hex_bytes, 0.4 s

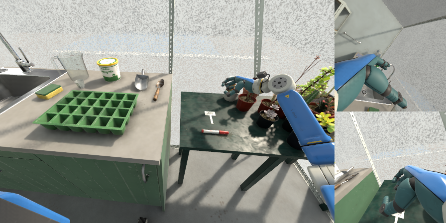R 273 338 546, -81 57 11, 11 -3 99, 30, tips 16 16 107, 16 78 107, 6 44 74. L -467 -25 325, -3 7 100, 98 20 2, 96, tips 15 12 123, 21 -106 124, 4 -106 125. Base. Head 6 41. Camera 1288, 0 66 75, 100 0 0

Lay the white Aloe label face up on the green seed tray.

4048DA96B85458981AB09800800800800800800800800800800800800800800800000800800800800800800800800800800800800800800
